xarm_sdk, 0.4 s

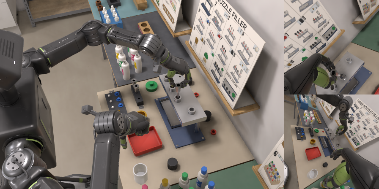R 372 -160 316, -1 -1 -100, 76 65 -1, 72, tips 15 3 125, 24 90 126, 6 90 126, -10 40 66, -22 39 59. L 615 59 268, 1 0 -100, -97 25 -1, 19, tips 15 -29 124, 24 -63 125, 6 -62 125, -10 -43 56, -22 -42 51. Base. Camera 287 -735 1151, 15 66 -74, 96 -27 -5
right.set_servo_cartesian([371.6, -160.1, 316.3, -179.5, 0.0, 130.3])
right.set_gripper_position(639)
right.move_thumb(14.9, 3.3, 124.5)
right.move_index(24.0, 90.5, 125.9)
right.move_middle(5.8, 90.5, 125.6)
right.move_ring(-9.9, 40.0, 66.0)
right.move_little(-21.5, 39.4, 59.4)
left.set_servo_cartesian([615.1, 59.1, 267.9, -179.4, 0.0, -104.5])
left.set_gripper_position(166)
left.move_thumb(14.9, -28.7, 124.2)
left.move_index(23.5, -62.6, 125.2)
left.move_middle(5.8, -62.2, 125.1)
left.move_ring(-10.0, -42.9, 55.7)
left.move_little(-21.8, -42.2, 50.9)
base.move(0.0, 0.0, 0.0)

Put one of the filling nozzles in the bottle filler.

right.set_servo_cartesian([371.7, -160.0, 316.2, -179.4, 0.1, 130.3])
right.set_gripper_position(642)
right.move_thumb(14.7, 3.2, 124.6)
right.move_index(24.0, 90.4, 125.9)
right.move_middle(5.8, 90.6, 125.6)
right.move_ring(-9.9, 39.9, 65.9)
right.move_little(-20.7, 39.4, 59.0)
left.set_servo_cartesian([615.1, 58.0, 227.6, -179.4, 0.0, -104.5])
left.set_gripper_position(33)
left.move_thumb(16.9, -45.6, 119.1)
left.move_index(22.2, -54.1, 122.4)
left.move_middle(6.4, -55.1, 122.3)
left.move_ring(-10.1, -43.2, 55.5)
left.move_little(-21.2, -41.4, 51.6)
base.move(0.0, 0.1, 0.0)
